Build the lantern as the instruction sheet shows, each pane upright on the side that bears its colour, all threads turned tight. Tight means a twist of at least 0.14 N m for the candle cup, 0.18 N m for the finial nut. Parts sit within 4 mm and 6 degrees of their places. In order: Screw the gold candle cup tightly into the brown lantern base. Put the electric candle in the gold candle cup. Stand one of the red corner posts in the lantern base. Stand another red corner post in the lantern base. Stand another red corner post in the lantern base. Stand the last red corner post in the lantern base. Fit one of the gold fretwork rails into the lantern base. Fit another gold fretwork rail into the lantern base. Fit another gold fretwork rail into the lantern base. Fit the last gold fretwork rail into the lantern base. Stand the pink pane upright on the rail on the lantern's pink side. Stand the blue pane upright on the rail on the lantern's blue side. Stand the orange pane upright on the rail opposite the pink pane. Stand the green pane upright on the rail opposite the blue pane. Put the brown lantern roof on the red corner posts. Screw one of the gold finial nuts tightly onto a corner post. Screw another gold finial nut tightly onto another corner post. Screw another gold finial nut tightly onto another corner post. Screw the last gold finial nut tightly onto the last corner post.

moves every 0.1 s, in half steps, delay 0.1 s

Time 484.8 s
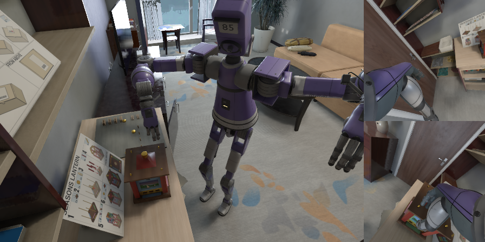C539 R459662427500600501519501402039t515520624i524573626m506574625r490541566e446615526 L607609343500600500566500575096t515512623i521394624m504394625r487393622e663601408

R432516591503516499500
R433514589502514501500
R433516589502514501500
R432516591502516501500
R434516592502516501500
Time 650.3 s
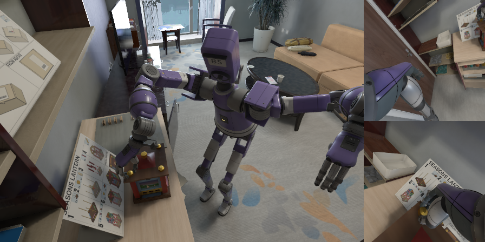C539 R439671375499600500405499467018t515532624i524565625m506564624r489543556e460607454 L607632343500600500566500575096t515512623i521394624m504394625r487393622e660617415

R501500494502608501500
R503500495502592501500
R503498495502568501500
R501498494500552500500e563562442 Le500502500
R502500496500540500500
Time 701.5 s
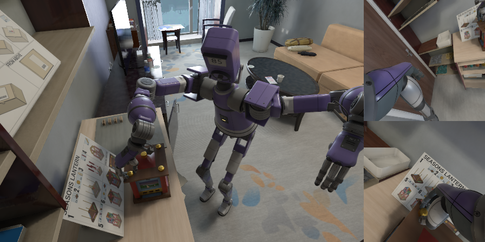C539 R439672374505600501404505471017t511530623i523562624m505562624r490540560e454621455 L607632343500600500566500575096t515512623i521394624m504394625r487393622e660617415

R496500503500568500500t510534485i498487495m501485493r500501498
R496500503500568500500t512532486m500486493r500501498e546504449
R499500502502568501500i498489496m499486494
R500500500502568501500t515530488r500501499
R500500500500560500500t518529489r500501499
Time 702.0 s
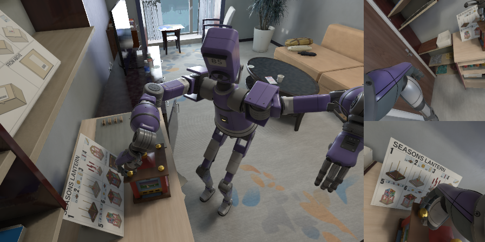C539 R439672374505600499407505536014t505532622i524561624m506561624r490542556e466623441 L607632343500600500566500575096t515512623i521394624m504394625r487393622e660618415

R500498500499548502500m499489495
R499498497499530502500t520526490m500492496
Rt512522492i499490497
Rt512520493i499490497m500494497
Rt512519493i499491497
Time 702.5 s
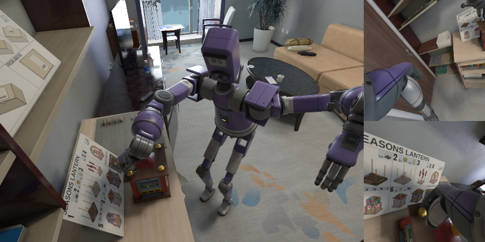C539 R439672375504600498417504556011t504535622i524562625m506559623r490543556e474626436 L607632343500600499566501575096t515512623i521394624m504394625r487393622e660618415

Rt512518494
Rt512512497i498495498m500498499r500499502
Rt510499501i499502500m501505501r500499505
Rt509491503i500507501m501510502r500498509
Rt510489503i500507501m501510502r500498508
Rt510491501r500499505
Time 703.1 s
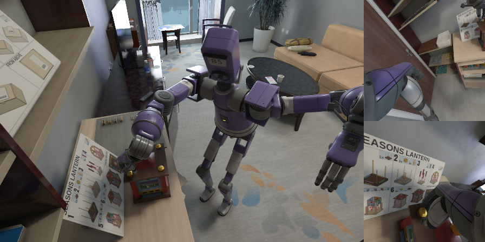C539 R439672374503600497417504556026t512527624i524568625m506568625r490540564e474626435 L607632343500600500566500575096t515512623i521394624m504394625r487393622e660618415

Rt506494500i500502500m500502500r500500502
Rt502499500
Rt499501500
Rt498502500
hold
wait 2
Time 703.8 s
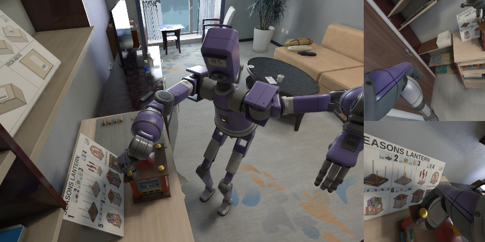C539 R439672374504600497417505556031t515523624i524570625m507570625r490540566e474626435 L607632343500600500566500575096t515512623i521394624m504394625r487393622e660618415

hold
hold
hold
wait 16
R500484500t500496500i500504500m500504500
R498464504500498500500
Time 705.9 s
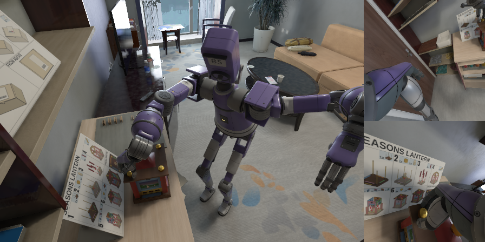C539 R439672374504600497417505556032t515523624i524570625m507570625r490540566e474625435 L607632343500600500566500575096t515512623i521394624m504394625r487393622e660618415

R494444513500488500500
R489436526500476500500
R484448537500468500500e435450568
R481470542500464500500e434458574
R483492543501462498500e435478579
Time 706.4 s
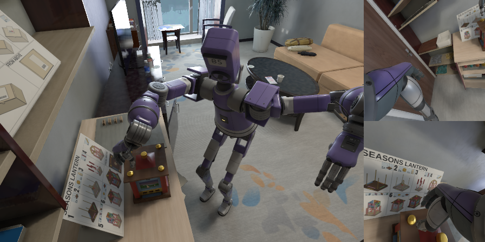C539 R436659380503600498408504540039t515520624i524574625m507574625r490540566e462615448 L607632343500600500566500575096t515512623i521394624m504394625r487393622e660618415

R483498543501460498500
R483506543501462498500
R483510543500462500500
R483514543500460500500
R481516542500462500500
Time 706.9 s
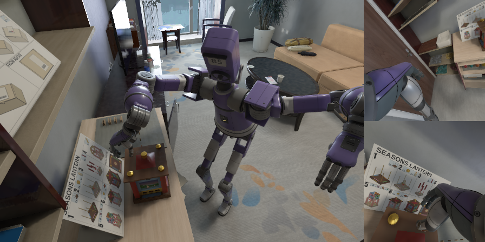C539 R432659392504600500400504505039t515520624i524574625m507574625r490540566e448614468 L607632343500600500566500575096t515512623i521394624m504394625r487393622e660617415

R481518542501462498500
R483518543501462498500e472510573
R483516543500462500500e477508573
R483516543500462500500
R481516542498462499500
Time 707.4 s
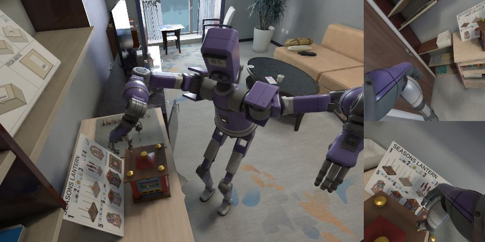C539 R427664403504600501404504471039t515520624i524574625m507574625r490540566e441617487 L607632343500600500566501575096t515512623i521394624m504394625r487393622e660617415

R480520544501460498500
R483518543500462500500
R484516541500462500500
R484516541500462500500
R483518543501462498500
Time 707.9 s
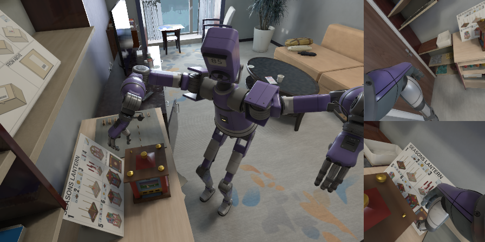C539 R422668414503600503421504439039t515520624i524574625m507574625r490540566e438624506 L607632343500600500566500575096t515512623i521394624m504394625r487393622e660617415

R481518542501462498500
R481516542500462500500
R483516543498462499500
R483518543498462499500
R483520543500460500500
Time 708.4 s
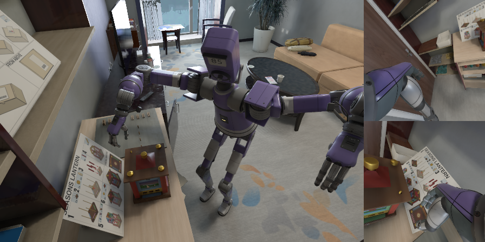C539 R418673425503600503447504415039t515520624i524574625m507574625r490540566e440630520 L607632343500600500566500575096t515512623i521394624m504394625r487393622e660617415

R483522543500460500500
R483526543500462500500
R480534544500462500500
R482544545500460500500
R484554541500462500500e504508515
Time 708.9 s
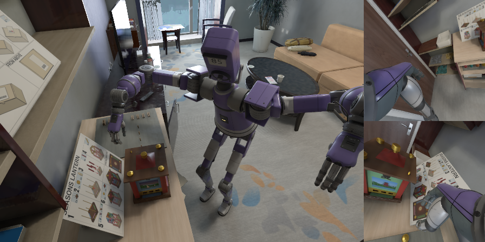C539 R413680437501600504479504402039t515520624i524574625m507574625r490540566e442634528 L607632343500600500566500575096t515512623i521394624m504394625r487393622e660617415

R483574538502464501500
R486592533502468501500
R490604524500478500500
R494594513499488502500
R499574506
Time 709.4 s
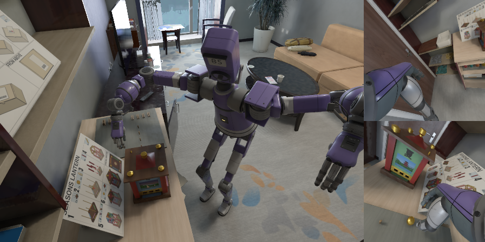C539 R409702445500600504506504400039t515520624i524574625m507574625r490540566e442640528 L607632343500600500566500575096t515512623i521394624m504394625r487393622e660618415

R501548503
R500524500500500500500
hold
hold
hold
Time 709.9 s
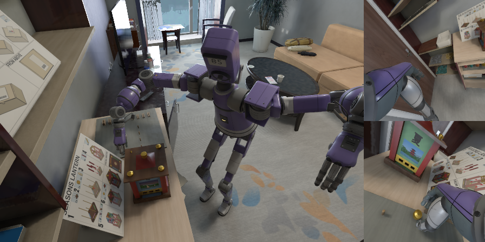C539 R409711445500600504507504400039t515520624i524574625m507574625r490540566e442641527 L607632343500600500566500575096t515512623i521394624m504394625r487393622e660618415

hold
R504504497
R507512495
R507522495
R504528497
R500528500
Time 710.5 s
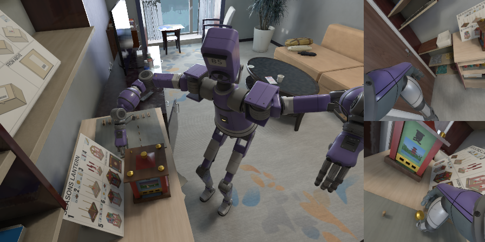C539 R411715445500600504507504400039t515520624i524574625m507574625r490540566e442643526 L607632343500600500566500575096t515512623i521394624m504394625r487393622e660618415

R499522502
R500512500
hold
R500500500
hold
Rt500504500i500497500m500498500
Rt500509500i500492500m500492500
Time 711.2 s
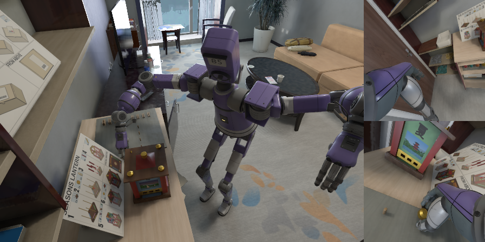C539 R410718445500600504507504400038t515520624i524573625m507574625r490540566e441644526 L607632343500600500566500575096t515512623i521394624m504394625r487393622e660618415

Rt500512500i500488500m500488500
Rt500504500i500498500m500499500
Rt501511497i499495498m500496498r500500498
Rt501518494i499493497m499493497r500500497
Rt502522492i499488496m499489496
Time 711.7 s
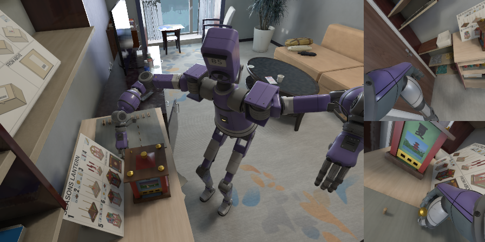C539 R410718445500600504507504400019t516531623i523565625m506566624r490541564e441644526 L607632343500600500566500575096t515512623i521394624m504394625r487393622e660618415

Rt501519494i499489498m499489497r500500497
Rm500489496r500500497
Ri498491498
Rr500501497
hold
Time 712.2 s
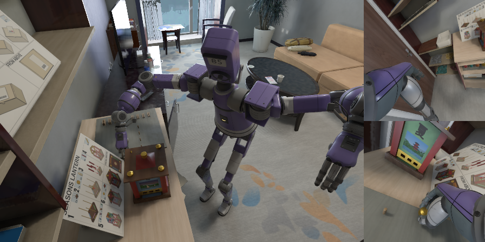C539 R410718445500600504507504400018t516532624i524563625m506566625r490541560e441644526 L607632343500600500566500575096t515512623i521394624m504394625r487393622e660618415

R500498500
R500488500r500501497
R500476500
R500470500
R500472500
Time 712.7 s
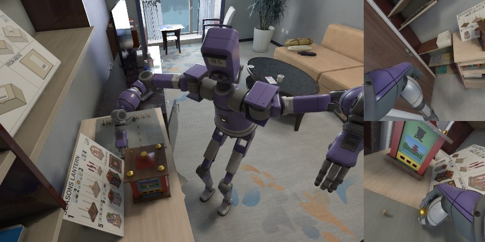C539 R410714445500600504507504400018t516532624i524563625m506566625r490542556e442643527 L607632343500600500566500575096t515512623i521394624m504394625r487393622e660618415

R500482500
hold
hold
hold
R501486498500498500500
R503468495e501484503
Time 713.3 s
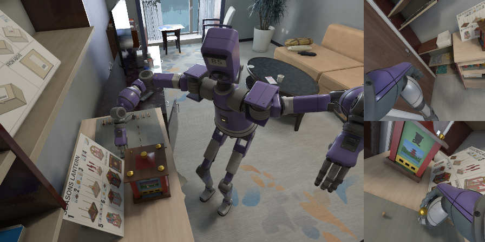C539 R411711445500600504508504400018t516532624i524563625m506566625r490542556e442642527 L607632343500600500566500575096t515512623i521394624m504394625r487393622e660618415

R507442486500496500500
R514426476500494500500
R522416464500490500500
R527414455500488500500t500512496i499494498m500493497r500501499
R530414450501486498500
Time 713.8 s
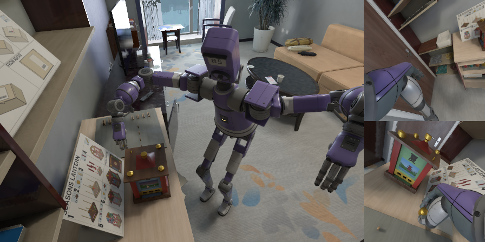C539 R415692437499600504514504401018t516532624i524563625m506566625r490543556e441637525 L607632343500600500566500575096t515512623i521394624m504394625r487393622e660617415

R530414448501486498500r500501500e490470462
R531416446500486500500e489466454
R531416446500486500500e492464453
R534416445498486499500
R532416445498486499500
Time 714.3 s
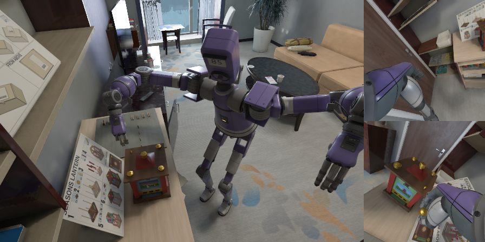C539 R423669423499600504527504404018t515531624i524563625m506566625r490543556e439628513 L607632343500600500566500575096t515512623i521394624m504394625r487393622e660618415

R536420442501484498500
R536434442500484500500
R533470443498484499500
R529508452498486499500
R516532472t500514496
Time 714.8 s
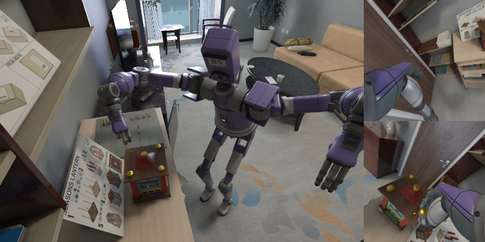C539 R432658409500600503540503409018t515531624i524563625m506566625r490543556e438624497 L607632343500600500566500575096t515512623i521394624m504394625r487393622e660618415

R504530491500498500500e501504498
R500520500m500492497
R500506500
hold
hold
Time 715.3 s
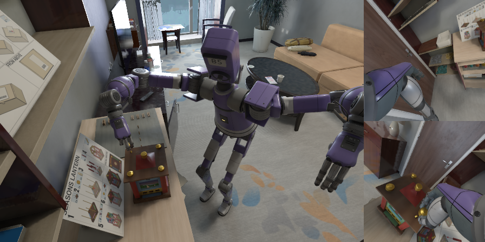C539 R433662407500600503541503409018t515531624i524563625m506566625r490543556e438624497 L607632343500600500566500575096t515512623i521394624m504394625r487393622e660618415

hold
R502510501
R504522502
R504526502
R502522501
R500518500
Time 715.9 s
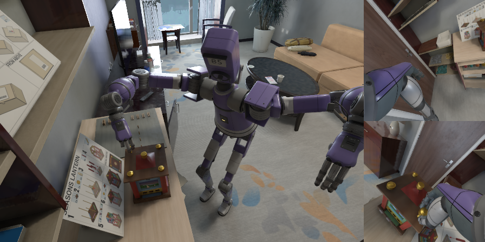C539 R433666408500600503541503409018t515531624i524563625m506566625r490543556e438626498 L607632343500600500566500575096t515512623i521394624m504394625r487393622e660618415

R500512500
R500506500
hold
hold
hold
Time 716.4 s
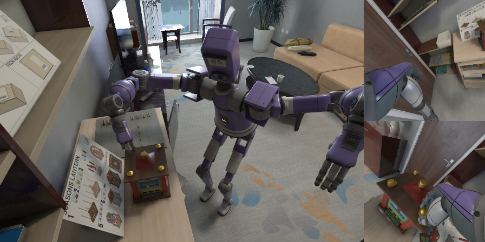C539 R433668408500600503541503409018t515531624i524563625m506566625r490543556e438627498 L607632343500600500566500575096t515512623i521394624m504394625r487393622e660618415

hold
hold
R501500498
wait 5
R500502500
R500506500
R500508500
hold
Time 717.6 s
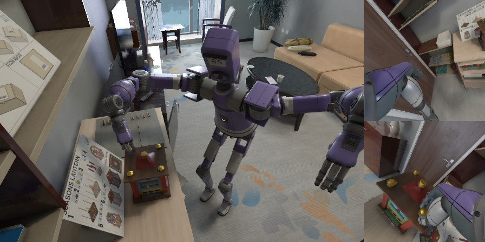C539 R433669407500600503541503409018t515531624i524563625m506566625r490543556e438628498 L607632343500600500566500575096t515512623i521394624m504394625r487393622e660618415

R500504500
Rt502514496
hold
hold
hold
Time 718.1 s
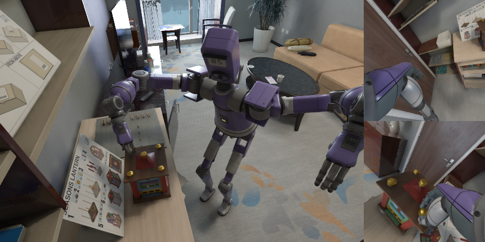C539 R433670407500600503541503409018t515531624i524563625m506566625r490543556e438628498 L607632343500600500566500575096t515512623i521394624m504394625r487393622e660618415

Rt501512497
hold
hold
R500502500
R500506500
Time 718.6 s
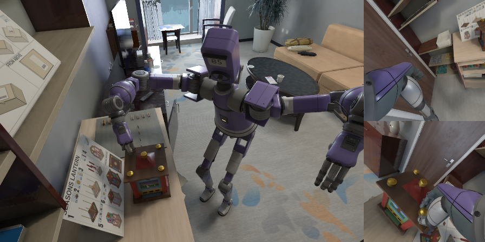C539 R433670407500600503541503409018t516531624i524563625m506565625r490543556e438628498 L607632343500600500566500575096t515512623i521394624m504394625r487393622e660618415

R500506500
R499504502
R499502502
hold
Rt500515495i499493498
